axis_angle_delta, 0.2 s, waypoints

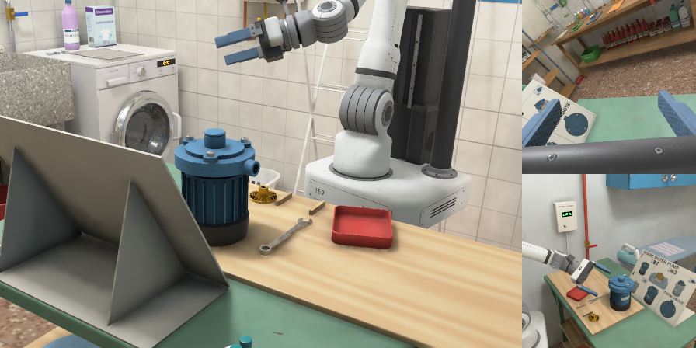R 432 -112 314, 69 -66 -29, -71 -56 -43, 110. Base. Camera 1234 792 493, -67 -66 -35, -71 71 3

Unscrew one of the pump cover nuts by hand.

position: 0.0 0.1 0.0; rotation: 0.83 -0.46 -0.30 1.7; gripper: 7.0
